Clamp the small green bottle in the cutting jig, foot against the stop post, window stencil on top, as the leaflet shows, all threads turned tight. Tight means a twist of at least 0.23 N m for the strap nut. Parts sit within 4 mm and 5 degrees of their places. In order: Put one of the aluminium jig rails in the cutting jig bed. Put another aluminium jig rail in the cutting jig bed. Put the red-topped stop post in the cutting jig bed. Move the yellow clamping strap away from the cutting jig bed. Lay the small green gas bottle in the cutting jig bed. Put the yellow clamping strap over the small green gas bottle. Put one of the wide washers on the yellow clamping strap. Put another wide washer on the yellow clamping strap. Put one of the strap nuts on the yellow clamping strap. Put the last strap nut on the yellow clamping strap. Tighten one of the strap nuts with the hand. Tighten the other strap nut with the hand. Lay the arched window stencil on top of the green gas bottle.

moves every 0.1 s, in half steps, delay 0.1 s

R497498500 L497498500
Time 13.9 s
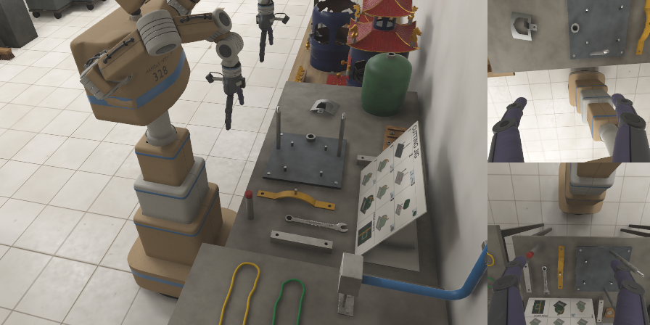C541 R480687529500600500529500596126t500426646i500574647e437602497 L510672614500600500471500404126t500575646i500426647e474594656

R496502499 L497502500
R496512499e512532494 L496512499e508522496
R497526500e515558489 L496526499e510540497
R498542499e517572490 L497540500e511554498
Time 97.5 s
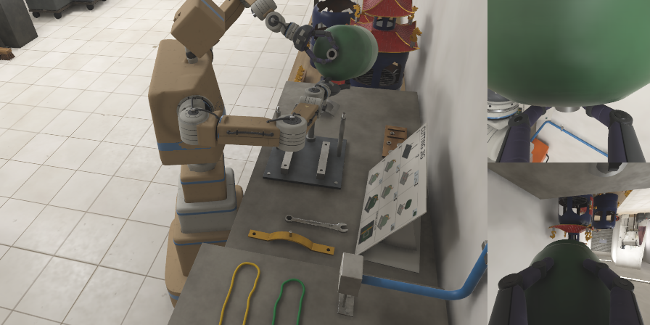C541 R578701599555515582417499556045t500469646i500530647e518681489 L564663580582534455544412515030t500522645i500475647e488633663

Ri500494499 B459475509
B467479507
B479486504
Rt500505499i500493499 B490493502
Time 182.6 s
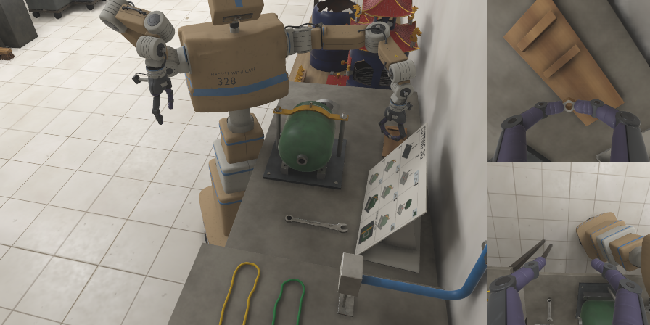C541 R421686533499600503525497597070t500456646i500543647e388616575 L634759577499600500557500418012t500515629i500486630e618670625

Rt500477502i500525501
Rt500479499i500525499
Rt500485498i500517498
Rt500492498
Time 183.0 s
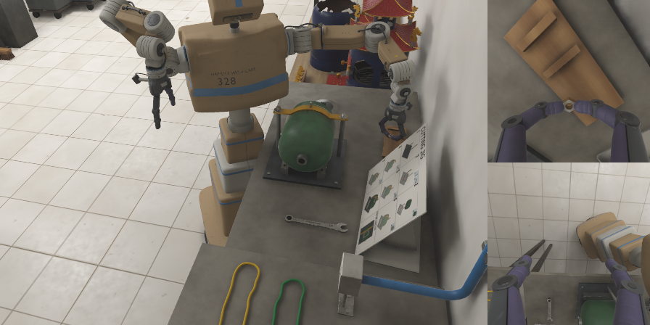C541 R421686533499600503525497597121t500431648i500569648e388616575 L634759577499600500557500418012t500515629i500486630e618670625

Rt500496499
hold
R502502504500496500500t500505500i500494500 L495494497500496500500
R530520506500470497500t500512500i500488500 L476480476496468502500
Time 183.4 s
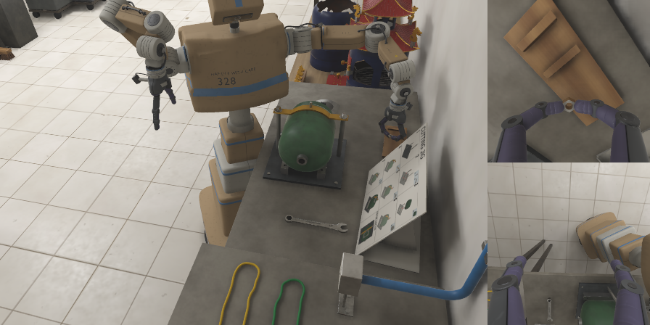C541 R421686533499600503525497597126t500426646i500574647e388616575 L634759577499600500557500418012t500515629i500486630e618670625

R557538509500442493500t500511500 L455462453494438505500
R570542512501428491500t500509499i500490499 L444450441495422507500
R569536517500424493500t500507499i500490499e520518465 L439446440497418508500e483474461
R559528520499424494500t500506500i500489500 L437446444499420509500e480464462
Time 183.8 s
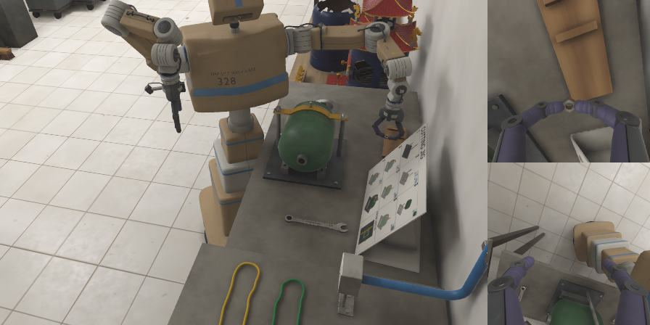C541 R433693534501600504484496599103t500440646i500559647e390618571 L625751567497600496587500450012t500515629i500486630e617668622

R553522522500424493500t500506500i500488500 L438446449499424509500e479464463
R550516523499426492500t500507500i500488497e520512475 L460464470499450504500e484478474
R544512521497432493500t500507500i500488493e519512477 L484484491
R526508516498456496500t500508500i500487486
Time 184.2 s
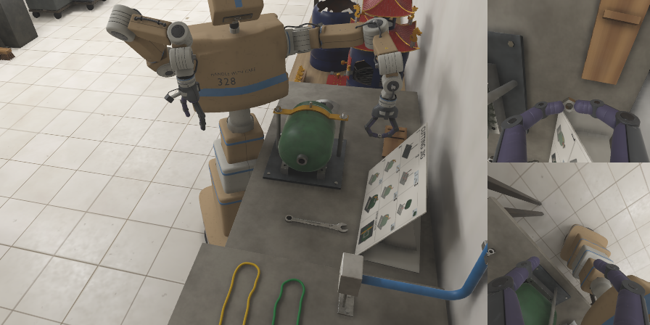C541 R445698538503600504435499576079t500448646i500544645e394620566 L616743559496600493600504491012t500515629i500486630e614662615

Rt500508498i500488487 L498498503499500502500
Rt500508494i500489491 L498498503
Rt500508491i500490496
Rt500510488i500494499
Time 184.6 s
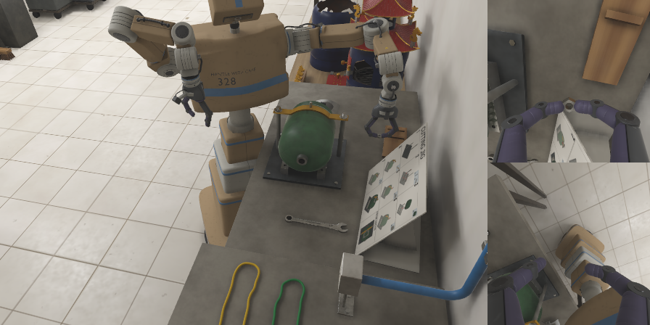C541 R447699540503600504425500567053t500459642i500528631e395621565 L616743559495600493600505491012t500515629i500486630e614662616

R499498502t500511490i500495500
Rt500509493i500495500 B500500502
Rt500507497 B500500511
Rt500505499 B499500526
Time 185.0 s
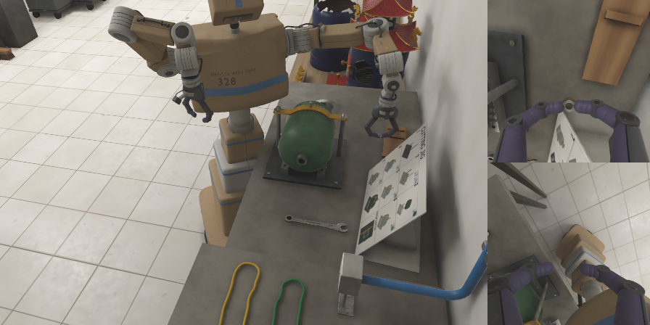C541 R448699539503600504425500567034t500471630i500522631e395621565 L616743559495600493600505492012t500515629i500486630e614662616

Rt500505500 B499499542
Rt500504500i500499500 B499499555
Rt500501500 B499498564
Rt500501499i500496499 B498498571
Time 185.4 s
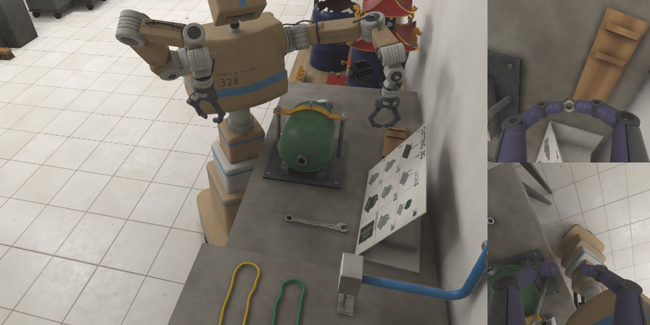C541 R460699537503600504417500556026t500477630i500520630e403621556 L624743578496600492600505505012t500515629i500486630e615662631

Rt500501500i500501500 B498499572
Rt500502500i500501500 B499499569
B499499563
B499499552
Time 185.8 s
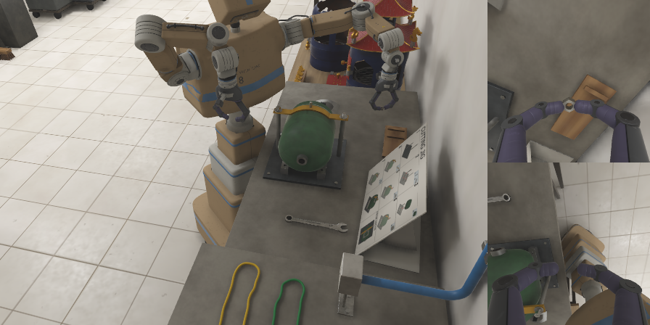C541 R479699535502600505408500539024t500479630i500519630e419621543 L631743609497600491597505525012t500515629i500486630e611662659

B499499538
B499499520
hold
hold
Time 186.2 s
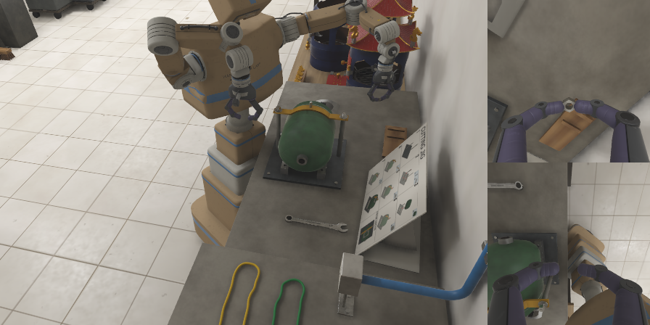C541 R488699536501600505405500530024t500479630i500520630e429621537 L632743624498600491594505534012t500515629i500486630e607662674

hold
hold
R509502519500468497500 L476474471500470503500e496482478
R521506537498434496500 L457448440499440504500e491464457
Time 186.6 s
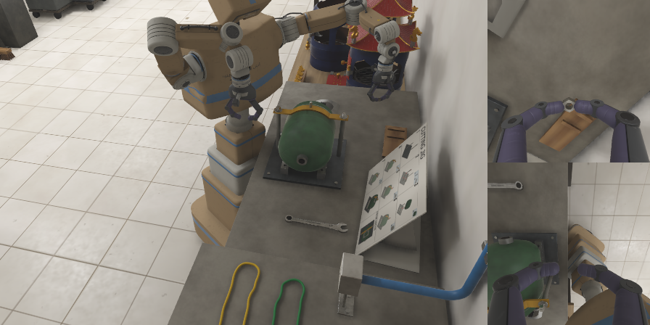C541 R488699536502600505404500528024t500479630i500520630e430621537 L632743623498600491593505535012t500515629i500486630e607662675

R525506544499418494500 L444434424501424506500e483446444
R523506543501420496500 L441436427501426508500e478446441
R525506544499420494500 L439436427501424508500e475450438
R527504546499420494500 L437436426503422507500e469452437
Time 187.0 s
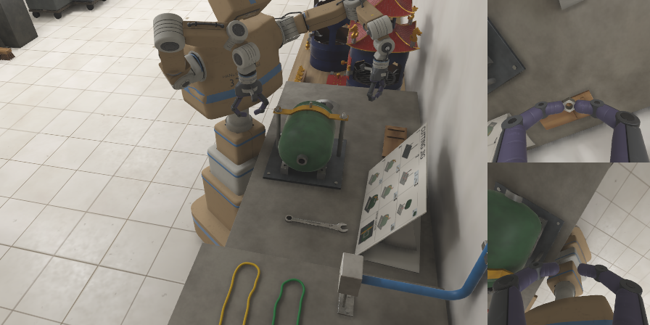C541 R494701545502600505404503471024t500479630i500520630e434620539 L621730608498600491563508578012t500515629i500486630e604652665

R525504544499422494500 L437438429503424507500e461450434
R523504543499420494500 L435436430501426506500e457452433
R523504543499418494500 L433438428501424506500e451456431
R525504544499418494500 L432442430503424507500e444462427
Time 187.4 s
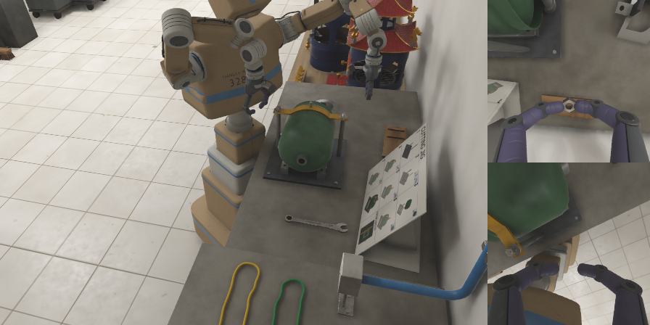C541 R499702554502600505436505424024t500479630i500520630e440618543 L608718593499600492514508599012t500515629i500486630e596641652

R527506546499418494500 L431446427504422505500e436468424
R528506544499422494500 L432450430502424504500e432474423
R529506545498420496500 L431460427503424502500e420482419
R531508546498420496500 L431470427505426503500e414500410
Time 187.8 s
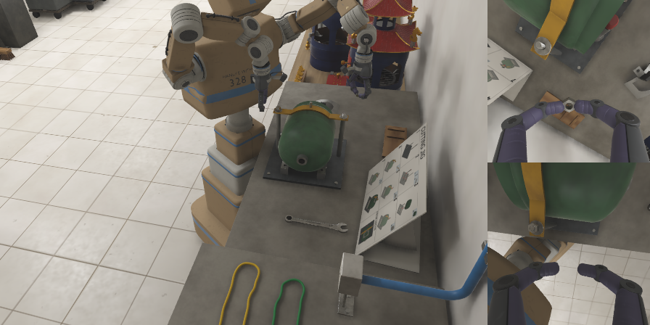C541 R506704563502600505489505401024t500479630i500520630e447616548 L594707578500600495459505591012t500515629i500486630e583634637

R535512547497420498500 L429484423506424502500e402522397
R540514548497420498500 L434500427509430501500e396542400
R546518549493418500500 L454504451506454499500e423538429
R547518548493424500500 L479498481
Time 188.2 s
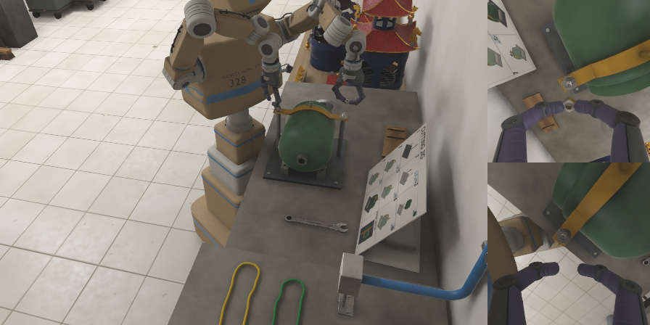C541 R514707573501600503546502411024t500479630i500520630e457616557 L581706562500600501420499560012t500515629i500486630e563637618

R532512535494452501500
hold
R499498502501498498500
hold
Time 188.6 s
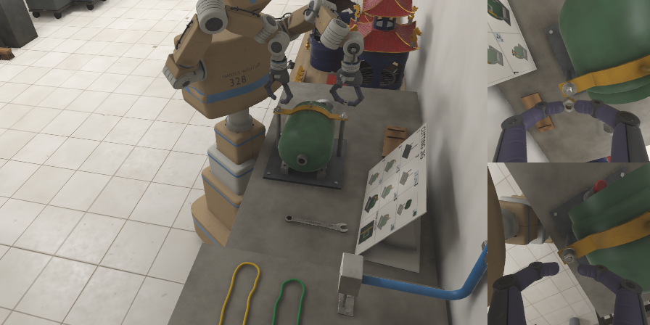C541 R520709578500600499569500428024t500479630i500520630e465617566 L580705561500600500418500557012t500515629i500486630e559639615

hold
hold
L498498506
L499500509
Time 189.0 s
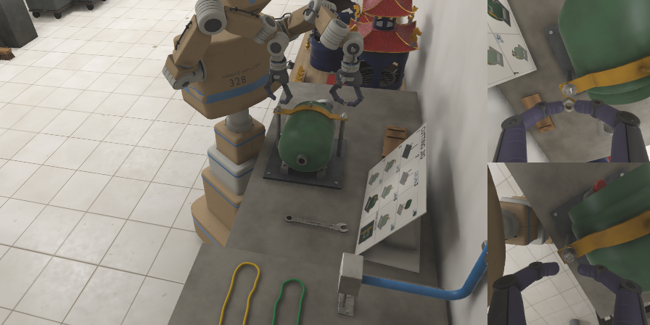C541 R519709578500600500569500428024t500479630i500520630e464617565 L580706561500600501418500557012t500515629i500486630e559638615

R497496500
hold
hold
L498522503
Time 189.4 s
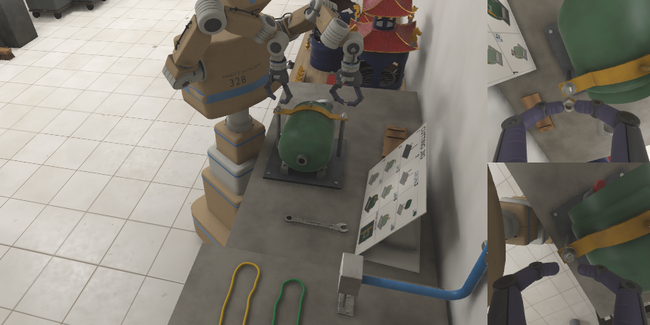C541 R519709578500600500569500428024t500479630i500520630e464617565 L580706562500600500418500557012t500515629i500486630e560638615

L498544503
L498546503
L498528503
L496512502
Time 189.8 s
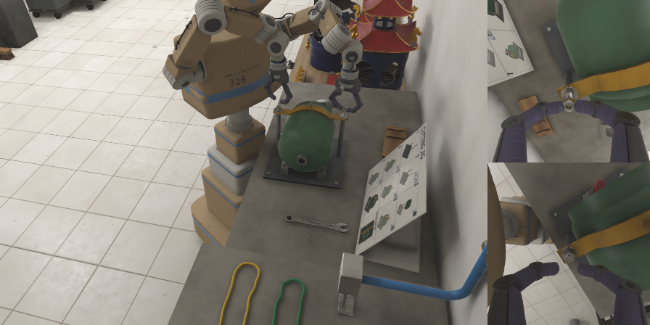C541 R519709578500600500569500428024t500479630i500520630e464617565 L580714562500600501418500557012t500515629i500486630e564641616

hold
hold
hold
L498504503
L498508503
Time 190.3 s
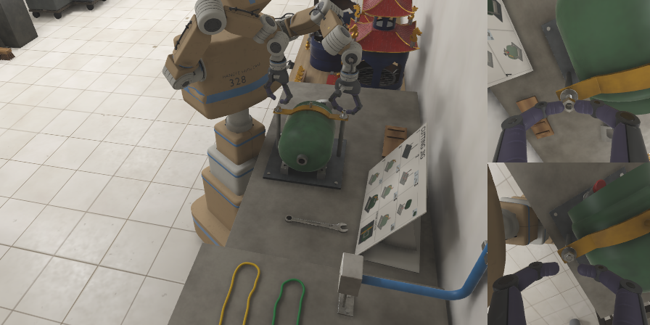C541 R519709578500600500569500428024t500479630i500520630e464617565 L580715562500600500418500557012t500515629i500486630e565642616

L497506505
hold
L498498503
hold
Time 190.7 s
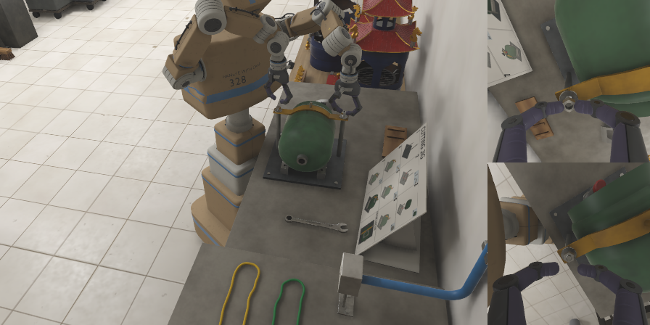C541 R519709578500600500569500428024t500479630i500520630e464617565 L580716562500600500418500557012t500515629i500486630e566642616

hold
L498500503
L498502503
L498504503
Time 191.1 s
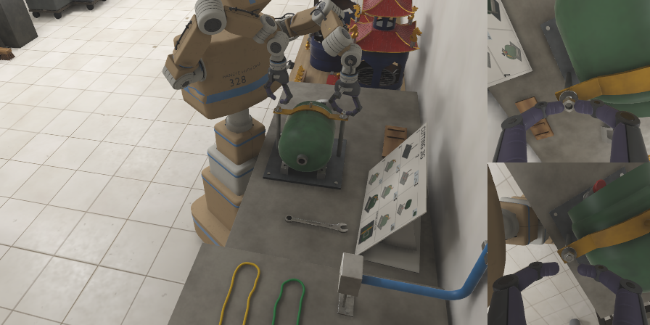C541 R519709578500600500569500428024t500479630i500520630e464617565 L580716562500600500418500557012t500515629i500486630e566642616

L499504502
hold
L496500502
hold
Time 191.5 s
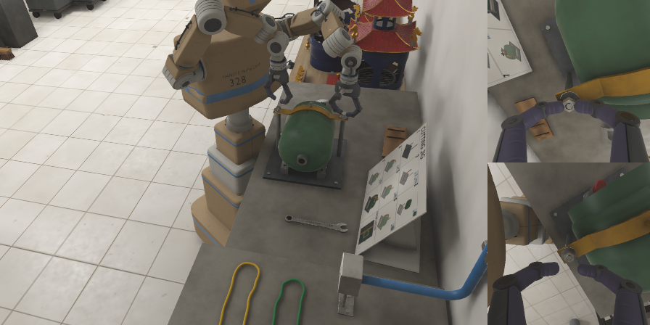C541 R519709578500600500569500428024t500479630i500520630e464617565 L580717562500600500418500557012t500515629i500486630e567643616

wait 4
L496496502
hold
hold
R499512502
R499526502
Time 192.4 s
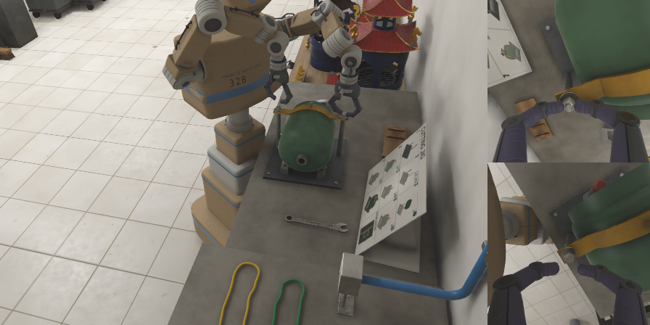C541 R519709578500600500569500428024t500479630i500520630e464617565 L580717562500600500418500557012t500515629i500486630e567643616

R497528500
R496524502
R496520502
R497516500
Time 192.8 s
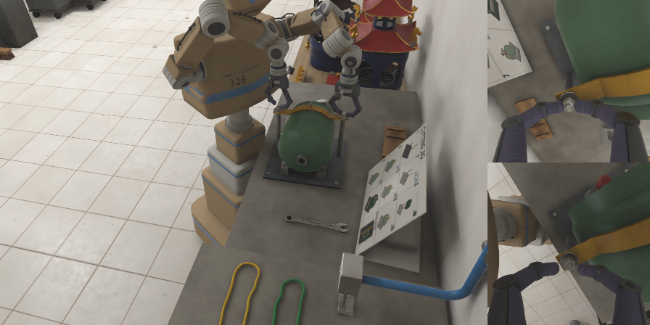C541 R519715578500600500569500428024t500479630i500520630e467619564 L580717562500600500418500557012t500515629i500486630e567643616

R497508500
hold
hold
Rt500505500i500495500 Lt500494497i500510495
R497498500500504500500 L496498502500504500500t500493496i500512494
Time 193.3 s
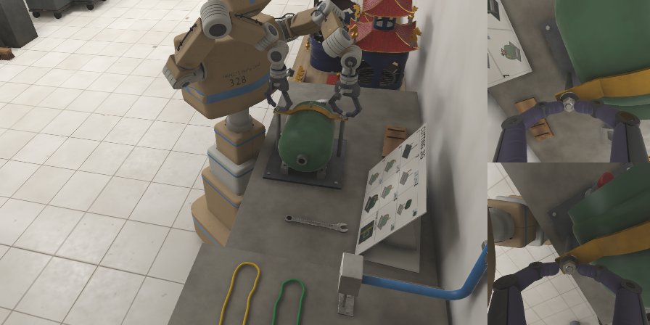C541 R519717578500600500569500428024t500479630i500520630e468620563 L580717562500600500418500557012t500515629i500486630e567643616

R497498500500518500500 L495498504500518500500
R497498500500536500500t500503500 L495496504500536500500
R497498500500570500500i500501500 L496496502500570500500
R497498500500600500500t500498500i500499500 L496496502500602500500
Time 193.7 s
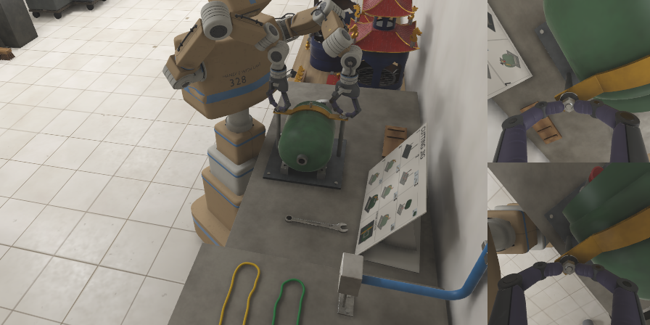C541 R520717578500600500555500416015t500484630i500516631e468621562 L580717562500600500430500572012t500515629i500486630e567642616

R499498502498616499500t500501498i500494497 L495498504500620500500
R499498502498618499500t500504497i500489495 L495498504500622500500e495492504
R496498502500620500500t500507496i500488493 L495498504500624500500e497500498
R496498502500618500500i500489494 L495496504500624500500e498506496
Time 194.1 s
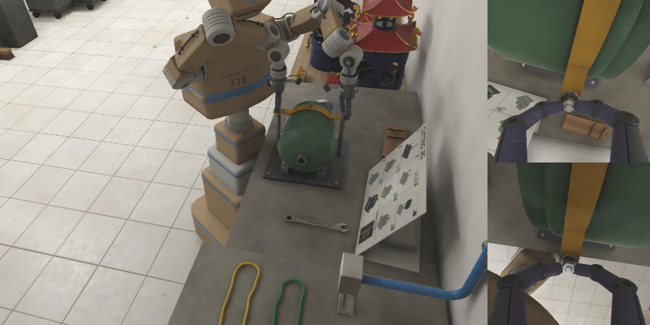C541 R520717578500600500475500403014t500484629i500515630e470624558 L580717561500600500508500600012t500515629i500486630e566639618

R498498503500618500500t500507497i500488494 L495496504500622500500
R498498503498618499500 L498496503500622500500e496504495
R498498503498620499500 L498496503500622500500e500510493
R498498503500618500500 L498498503500622500500
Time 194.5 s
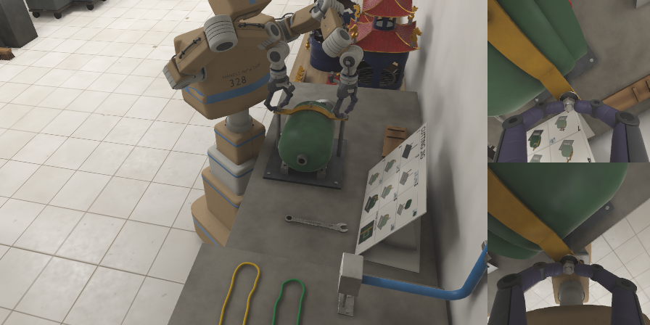C541 R520717578500600500411500455014t500484629i500515630e471628554 L580717561500600500583500557012t500515629i500487630e566639618

R498498503500618500500e508516489 L498498503498624499500e496504495
R499498502500620500500 L497496505498626499500e500508493
R499498502500622500500 L497498505500624500500
R499498502500620500500e510516490 L498498503501622498500e493504495
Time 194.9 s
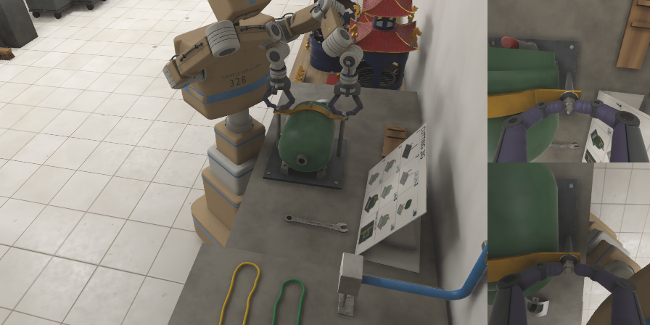C541 R520717578500600500408500538014t500484629i500515630e473631551 L580717562499600500596500472012t500515629i500487630e567639618

R497498500500620500500e504506498 L498496503501624498500e495506494
R497498500500618500500e502502501 L498496503500624500500e498506496
R497498500500618500500e502500501 L498498503500622500500e498504496
R497498500500620500500 L499498502500622500500e498504496
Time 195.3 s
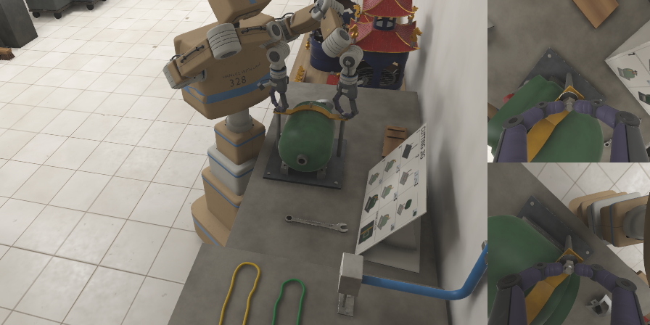C541 R520717578500600500469500595014t500484629i500514630e474633550 L580717562500600500538500407012t500515629i500487630e566639618

R497498500500618500500e502502501 L499496502500622500500e498504496
R497498500500618500500 L499496502500624500500e497504498
R496498502500618500500e500500503 L499496502500622500500e498504496
R496498502500620500500 L497498500500622500500e498506496
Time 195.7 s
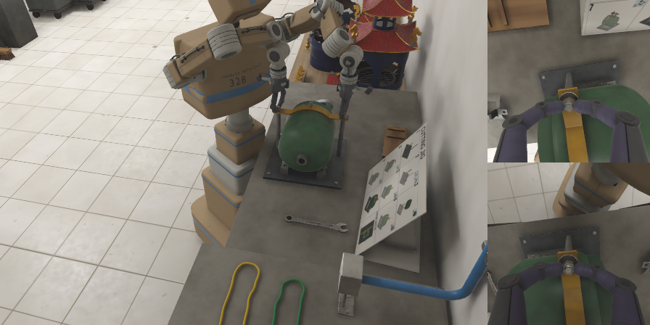C541 R520717578500600500551500586014t500484629i500515630e474633550 L580717562500600501453500412012t500515629i500487630e566639618

R496498502500622500500e499498502 L496496502500624500500e500504497
R497498500500618500500 L496496502500622500500
R497498500500618500500e505510493 L496496502500622500500
R496498502500612500500e501504498 L496496502500616500500t500493497i500513493
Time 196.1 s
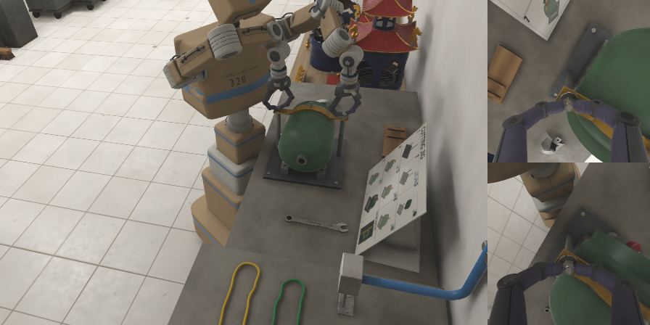C541 R520717578500600500599500516014t500484629i500514630e474633550 L580717562500600500402500481012t500515629i500487630e566638618

R496498502498570499500 L496496502500574500500
R496498502498528499500
hold
hold
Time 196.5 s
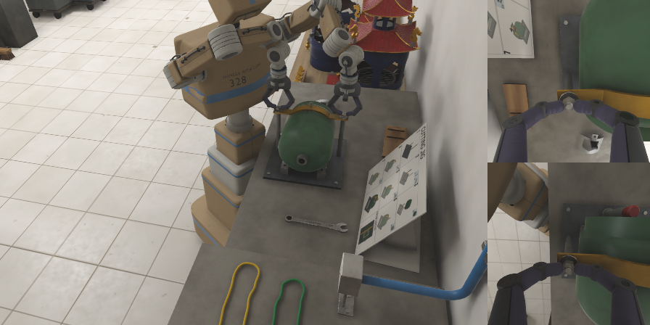C541 R520717578500600500596500474014t500484629i500515630e475634550 L580717562500600500403500525012t500515630i500487631e564635620

R494498501500498500500t500505498i500491496 Lt500495497i500510494
R494498501500488500500t500502499i500497499 L494498501500490500500t500498499i500504498
R494498501500448500500t500499500i500501500e494490505 L494498501500452500500t500501500i500499500
R494498501500406500500t500496500i500503500 L494496501500412500500t500503500i500497500
R497498500500386500500 L496496502500392500500t500505500i500496500
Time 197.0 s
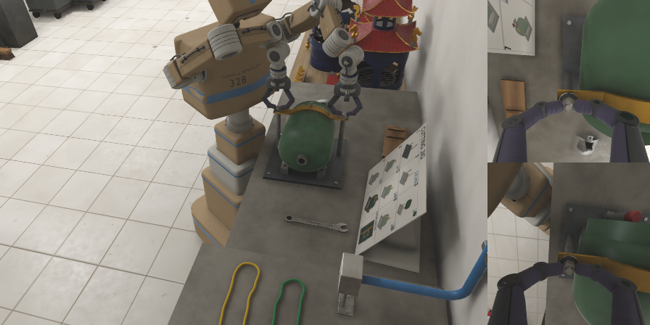C541 R519717578500600500599500489015t500484629i500516631e474633550 L580717562500600500401500511013t500515630i500485631e564636619

R497498500502382501500e492482511 L499498502500386500500
R497498500500382500500i500501499 L499500502500386500500t500502500
R497498500500382500500 L498500503500386500500i500499499
R499498502500378500500e491484516 L497498505501386498500
